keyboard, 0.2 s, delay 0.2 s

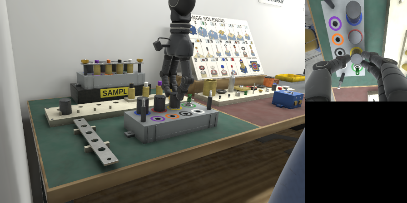R 81 163 678, 1 100 0, -41 0 91, 29, tips 0 -27 177, 15 24 178, -15 24 178. Base. Camera 268, 1 28 96, 100 -4 0

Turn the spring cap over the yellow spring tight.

> a1 e10 x17 thumb 0 9 -3 index 0 -3 -2 middle 0 -3 -2
